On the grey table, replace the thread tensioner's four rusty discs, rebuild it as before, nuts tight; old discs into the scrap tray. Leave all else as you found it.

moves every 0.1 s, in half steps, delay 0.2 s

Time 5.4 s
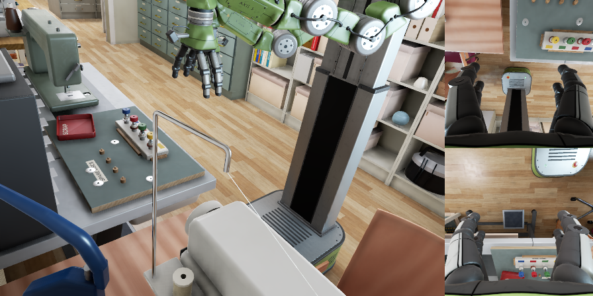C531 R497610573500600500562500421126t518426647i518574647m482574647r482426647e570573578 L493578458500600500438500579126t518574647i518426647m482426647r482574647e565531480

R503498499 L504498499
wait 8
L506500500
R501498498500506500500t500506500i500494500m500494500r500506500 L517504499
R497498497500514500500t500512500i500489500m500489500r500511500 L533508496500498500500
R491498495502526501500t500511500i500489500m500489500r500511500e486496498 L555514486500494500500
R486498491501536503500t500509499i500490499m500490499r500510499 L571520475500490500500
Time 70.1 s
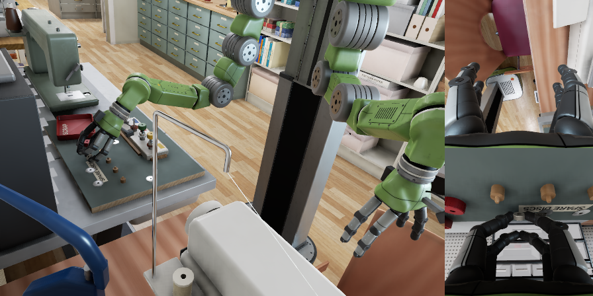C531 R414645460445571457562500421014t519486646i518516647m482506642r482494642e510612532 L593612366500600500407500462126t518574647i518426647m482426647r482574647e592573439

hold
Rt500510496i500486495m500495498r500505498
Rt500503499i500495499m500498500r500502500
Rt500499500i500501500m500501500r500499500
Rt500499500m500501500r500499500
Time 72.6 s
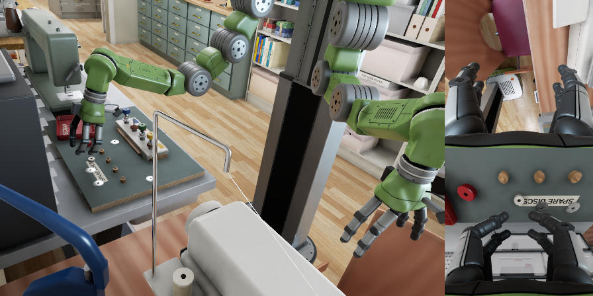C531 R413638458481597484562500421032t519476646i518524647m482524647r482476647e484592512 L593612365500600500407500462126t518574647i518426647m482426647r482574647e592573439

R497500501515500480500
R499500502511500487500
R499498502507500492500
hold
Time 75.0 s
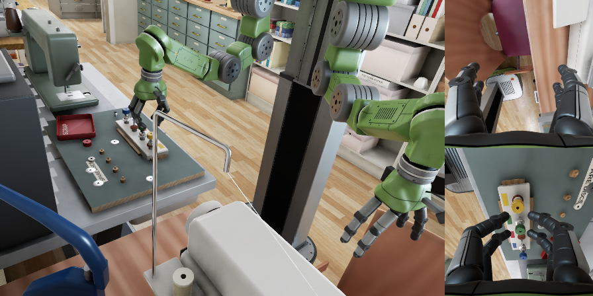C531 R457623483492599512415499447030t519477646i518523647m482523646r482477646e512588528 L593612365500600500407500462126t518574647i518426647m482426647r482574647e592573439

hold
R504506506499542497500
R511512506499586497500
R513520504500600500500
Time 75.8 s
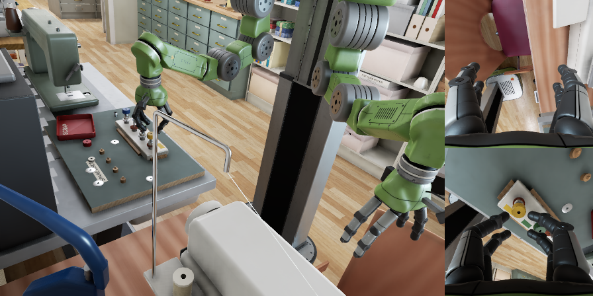C531 R461629484503599514402501520030t519477646i518523647m482523646r482477646e511587528 L593612365500600500407500462126t518574647i518426647m482426647r482574647e592573439

R499510502
hold
hold
R501500503
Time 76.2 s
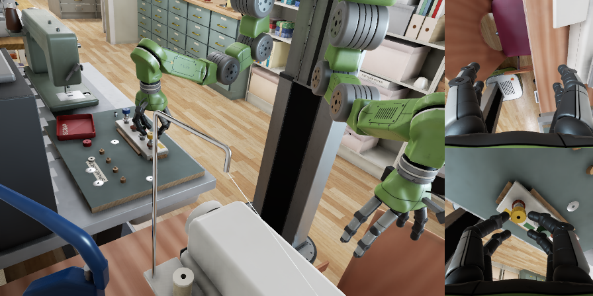C531 R461632484503599514402500521030t519477646i518523647m482523646r482477646e511589528 L593612366500600500407500462126t518574647i518426647m482426647r482574647e592573439

hold
Rt500502500i500497500m500498500r500502500
Rt500504500i500495500m500495500r500504500
Rt500504500i500495500
Rt500504500i500495500m500495500r500504500
Rt500499500i500500499m500496500r500504500
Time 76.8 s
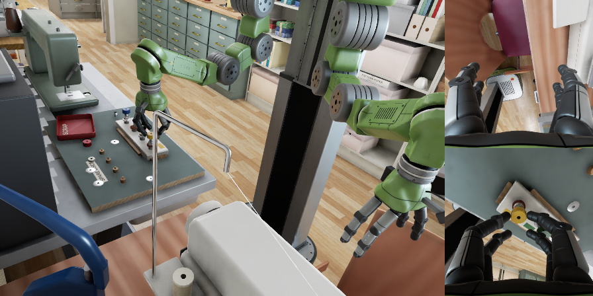C531 R461632484503599514402500521024t519480646i518520647m482520646r482479646e511589528 L593612366500600500407500462126t518574647i518426647m482426647r482574647e592573439

Rt500501500i500497499m500499500r500501500
Rt500518493i500474488m500477489r500523490
Rt500533482i500454471m500458472r500542473
Rt500541471i500446454m500453458r500547459
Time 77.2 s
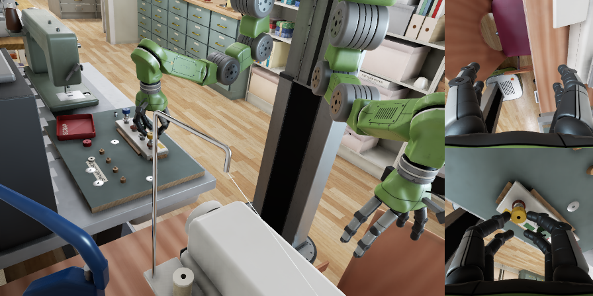C531 R461632484503599514402500521023t519481647i518519647m482516646r482483646e511589528 L593612366500600500407500462126t518574647i518426647m482426647r482574647e592573439

R501498503500498500500t500537476i500449461m500464471r500536471
R499498502499492502500t500535479i500451465m500467475r500534475
R497496501499478502500t500534480i500452467m500468477r500533477
R495496503500464500500t500533481m500469478r500532478
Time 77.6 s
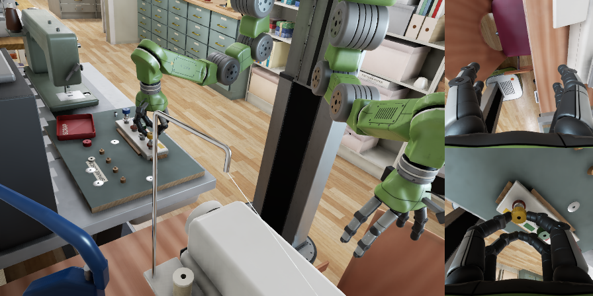C531 R461632484503599514402500520018t519484645i518517646m482504640r482495641e512589528 L593612365500600500407500462126t518574647i518426647m482426647r482574647e592573439

R493498502500444500500i500453468m500469478r500531478e505492504
R489498501498424499500t499532482i500454470m500470479r500530479
R488498498498406499500t499531483i500455471m500471480r500529480
R489496496500394500500t500530484i500456472m500472481r500529481
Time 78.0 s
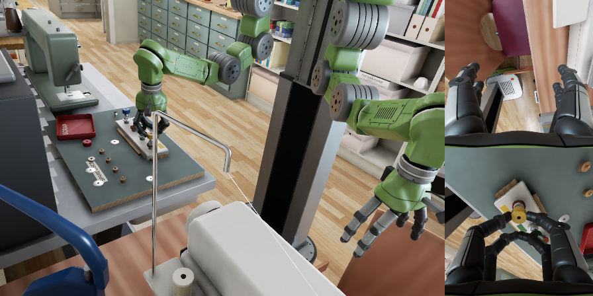C531 R459632484498599514401500485018t519484645i518518646m482504641r482495641e513589528 L593612365500600500407500462126t518574647i518426647m482426647r482574647e592573439

R490496493500388500500i500456473m500472482r500528481
R490498491500388500500t500529484i500457473m500473482r500528482
R495498490498388499500t500529485i500457474m500473483r500527483
R498498487498388499500
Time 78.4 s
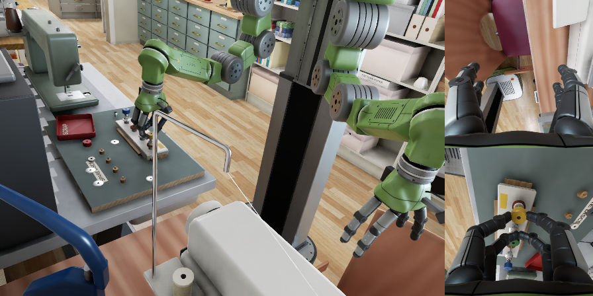C531 R456632482489599508442500418018t519483646i518517646m482504641r482495642e515589531 L593612366500600500407500462126t518574647i518426647m482426647r482574647e592573439

R500498487500388500500t500528485i500458475m500474483r500526483
R504498487500388500500t500528486i500459476m500475484r500526484
R508498488500388500500t500527487i500460477m500476485r500525485
R511498491500388500500i500461477m500477485r500524485
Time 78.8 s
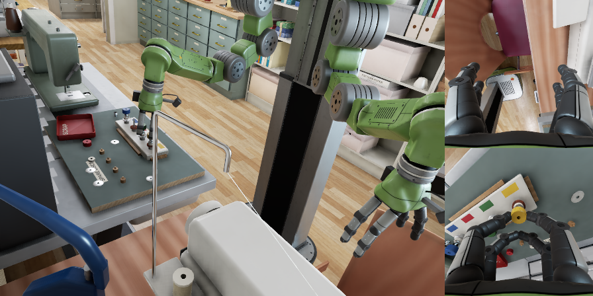C531 R456632478487599495534500406019t519483646i518517646m482504641r482494642e517588534 L593612366500600500407500462126t518574647i518426647m482426647r482574647e592573439

R513498494500388500500t500526487i500462479m500478486r500523486
R514498496500388500500i500463480m500479487r500522487e494500498
R515498499500388500500t499525488e491502495
R516498501500388500500i500464480m500480488r500521487e489498494
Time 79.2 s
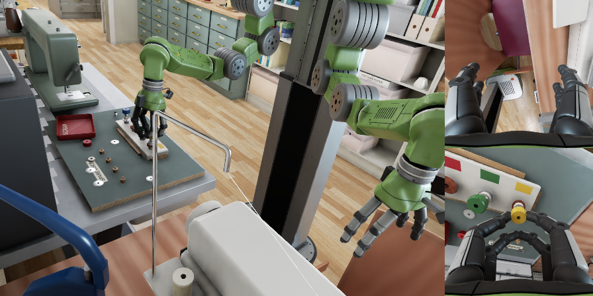C531 R458632475493599488589500454019t519483646i518517646m482504642r482494642e517586535 L593612365500600500407500462126t518574647i518426647m482426647r482574647e592573439

R515498505500388500500e488494492
R515498507500388500500e486492491
R513498511500388500500e487488489 Le500502500
R513498513500388500500
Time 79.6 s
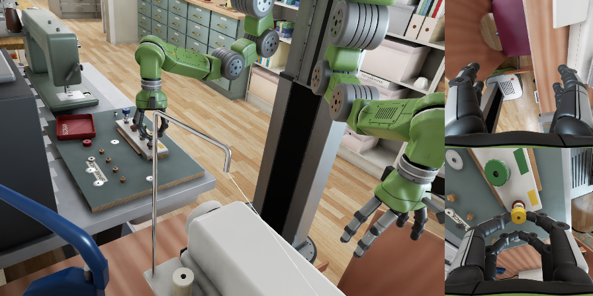C531 R462632476506599487589500546019t518483646i518517646m482504642r482494642e515586533 L593612366500600500407500462126t518574647i518426647m482426647r482574647e592573439

R510498514500388500500e489488488
R507498517500388500500e489494488
R503498518500386500500
R501498517500386500500t501524488i500465481r500521488e495486490
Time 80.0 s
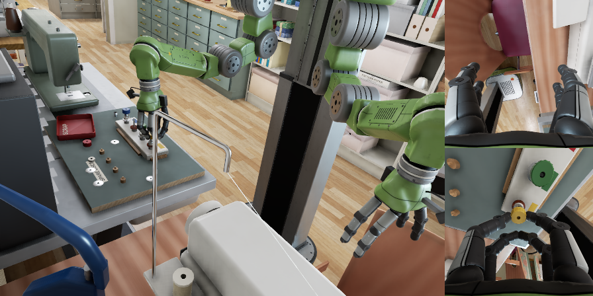C531 R464632478514599496524500597019t518483646i518517646m482504642r482494642e512583531 L593612366500600500407500462126t518574647i518426647m482426647r482574647e592574439

R498498518500388500500e497500491
R495498515500390500500e498498493
R492498512500406500500
R493498508500430500500
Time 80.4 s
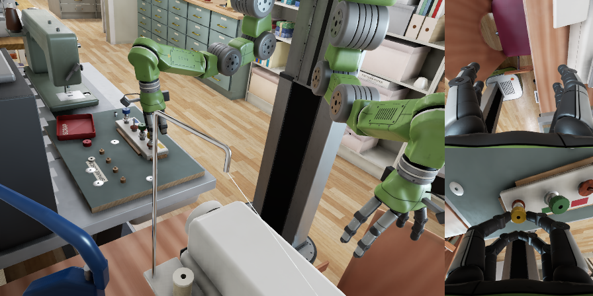C531 R464632482512599507452500588019t519483646i518517646m482504642r482494642e512581530 L593612366500600500407500462126t518574647i518426647m482426647r482574647e592574439

R496498505500460500500
hold
hold
hold
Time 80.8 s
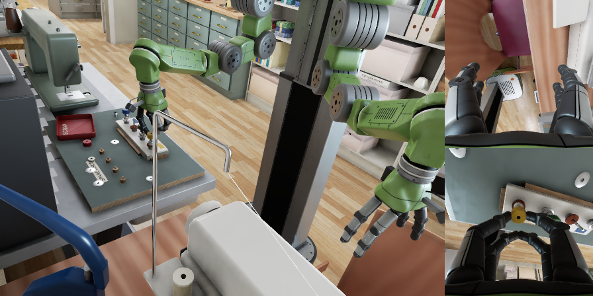C531 R462632483509599512419500559019t519483646i518517646m482504642r482494642e512579529 L593612366500600500407500462126t518574647i518426647m482426647r482574647e592574439

hold
R501498503497504501500t500513495i500480492m500489494r500511494
R501498503497508501500t500499500i500499500m500499500r500501500
R504498501500520500500i500501500m500501500r500499500
R505496497500536500500t500499500i500501500m500501500r500499500
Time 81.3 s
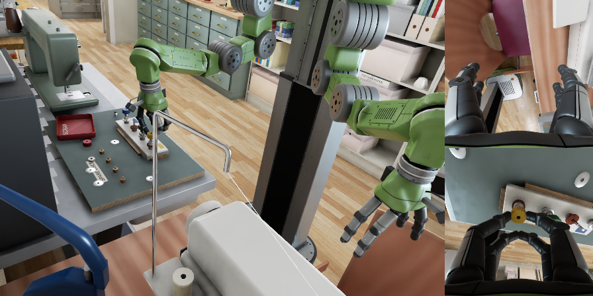C531 R462632483508599511420500561020t519482646i518518647m482504642r482494642e512579529 L593612366500600500407500462126t518574647i518426647m482426647r482574647e592574439

R506496496500558500500t500499500i500501500m500501500r500499500
R506496494500578500500t500498500i500502500m500502500r500498500
R507494492500596500500t500496500i500503500m500503500r500497500
R504494489500608500500t500498499i500502499m500504500r500497500e499520504
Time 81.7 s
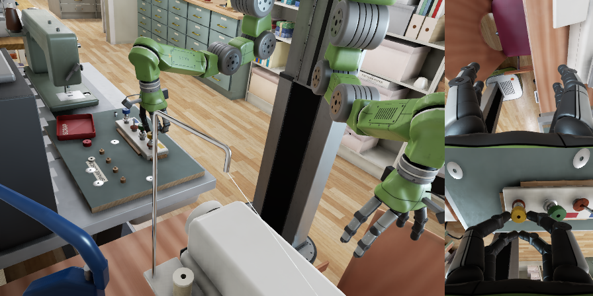C531 R463631482512599508446500584025t519480647i518521647m482507642r482491643e512581529 L593612365500600500407500462126t518574647i518426647m482426647r482574647e592574439

R502496488500612500500t499500500m500510502r500491502e502512507
R497498489500612500500m500511503r500490503e506514508 Le500498500
R495498488498614499500m500510503e504526508 Le500494500
R493500489498614499500m500507502r500495501e504536506 Le500494500
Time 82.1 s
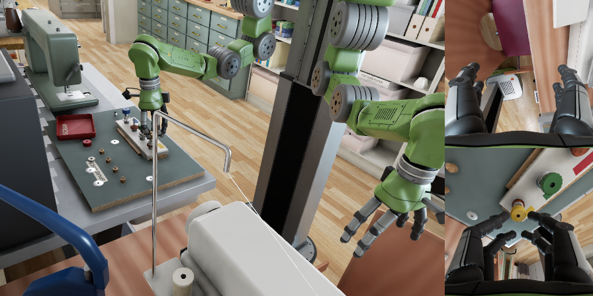C531 R464631479513599497523500597029t519478646i518522646m482513643r482485644e512585530 L593612366500600500407500462126t518574647i518426647m482426647r482574647e592574439

R490500493500614500500t500499500r500497501
R487500496500614500500m500502501
R486500498500614500500
R485498500500614500500r500499500
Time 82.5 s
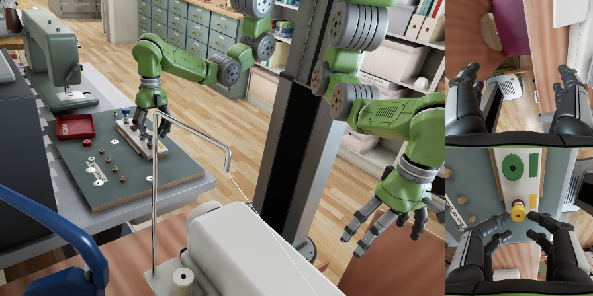C531 R462631476506599487589500545029t518478646i518523646m482522646r482479646e513592532 L593612366500600500407500462126t518574647i518426647m482426647r482574647e592573439

R486500504500614500500
R487500506500614500500
R489498509500614500500
R489498513500614500500
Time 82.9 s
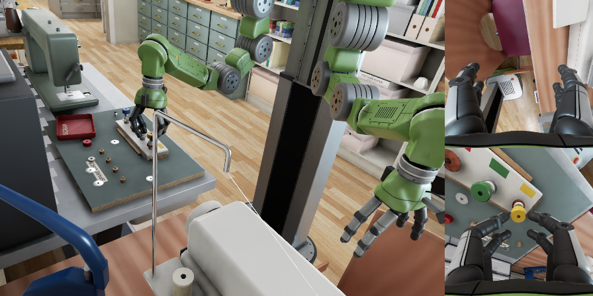C531 R458631476494599487592500462030t518477646i518523646m482522647r482478646e514599532 L593612366500600500407500462126t518574647i518426647m482426647r482574647e592573439

R491500514500614500500e498500493
R495500515500614500500
R499500516498614499500
R501500517498614499500
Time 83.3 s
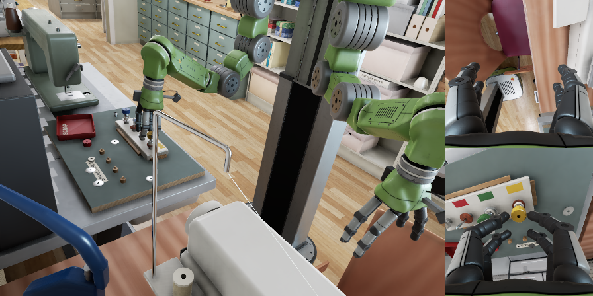C531 R456631478487599496531500405030t518477646i518523646m482522647r482477646e514601530 L593612365500600500407500462126t518574647i518426647m482426647r482574647e592573439

R503498516500614500500
R508498515500612500500
R510500514500612500500
R513500513500614500500
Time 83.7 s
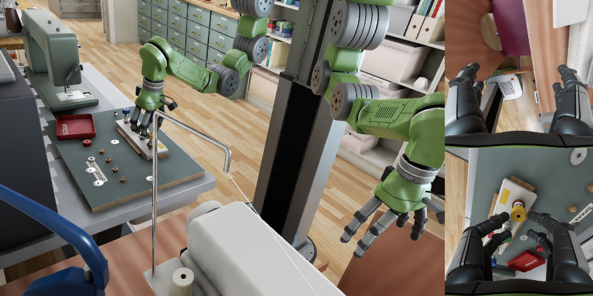C531 R456631481488599507447500415030t518477646i518523646m482522647r482477646e513600528 L593612365500600500407500462126t518574647i518426647m482426647r482574647e592573439

R513502511500614500500
R515504507500610500500
R514504502500594500500
R510502501500572500500
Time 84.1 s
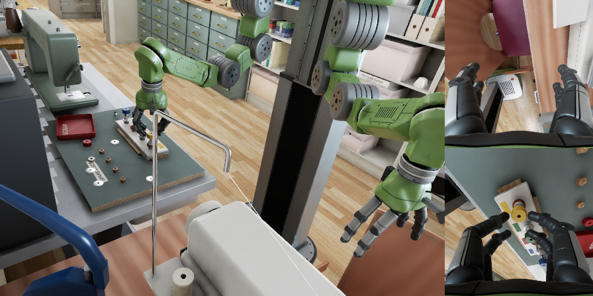C531 R460631484499599514400500495030t518477646i518523646m482522647r482477646e512590528 L593612366500600500407500462126t518574647i518426647m482426647r482574647e592573439

R506502502498540499500
hold
hold
hold
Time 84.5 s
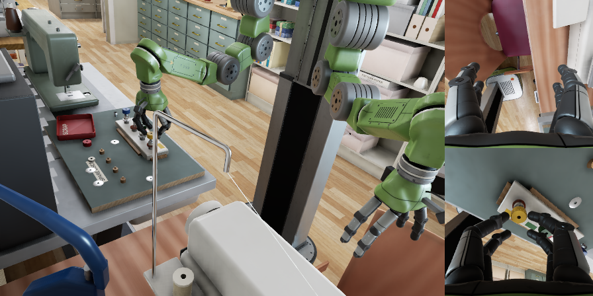C531 R461632484504599513404501528030t518477646i518523646m482522647r482477646e511589528 L593612365500600500407500462126t518574647i518426647m482426647r482574647e592573439

R499500502499496502500t500505500i500496500m500495500r500504500
R497498501499490502500
R497498501500478500500r500504500
R495500503500464500500t500506498i500491497m500491497r500509497
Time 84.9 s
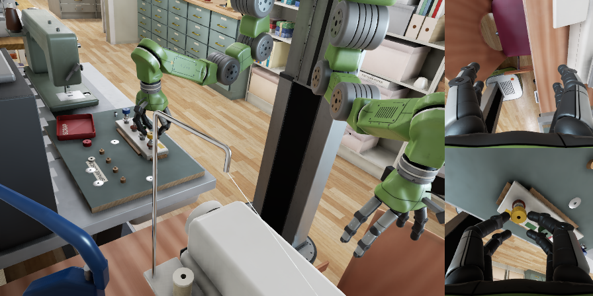C531 R461632484503599513404500526026t518480646i518521646m482520647r482479646e512589528 L593612366500600500407500462126t518574647i518426647m482426647r482574647e592573439

R493500502500444500500t500520491i500472487m500473486r500527487
R491498501500424500500t500530484i500459476m500461475r500539476
R489498501500408500500t500525487i500465480m500475484r500525485e510492507 Le500502500
R488498498500398500500t500523490i500468484m500482491r500518491
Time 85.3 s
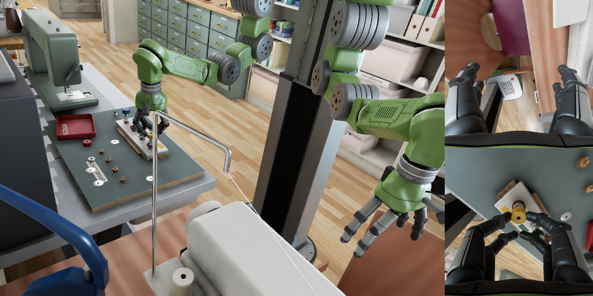C531 R459632484499599514400500492019t518483646i518518645m482505641r482494641e512589528 L593612365500600500407500462126t518574647i518426647m482426647r482574647e592573439

R489498494500394500500t500519492i500473488m500486494r500514494
R490496493499392502500t500517494i500476490m500489496r500511496
R492498491498392499500t500514495i500479492m500492497r500508497
R495498490500394500500t500511496i500484494m500496499r500504499
